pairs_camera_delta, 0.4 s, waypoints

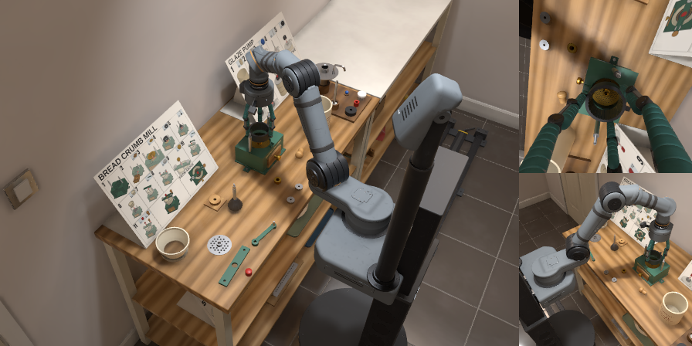R 0 -163 1883, 1 67 74, -88 35 -31, 78. Base. Camera 1423, 0 -67 -74

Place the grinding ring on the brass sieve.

position x=+0 y=+5 z=+4 rotation rx=+0.0 ry=-0.4 rz=+0.3 grip=-11 | base forward=+0 left=+0 turn_left=+0.0
